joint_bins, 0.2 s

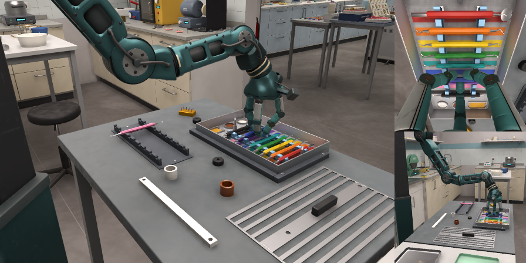R joints 50 27 73 -16 -63 -155, 392 -410 43, 0 0 -100, -31 95 0, 14, tips 0 -15 152, 13 7 152, -14 8 153. Torso joints 819. Base. Camera -418 -412 402, 89 19 -42, 20 -98 -2

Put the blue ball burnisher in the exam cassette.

128 128 122 129 135 127 0 128 128 128 128 128 128 128 128 128 128 128 128 128
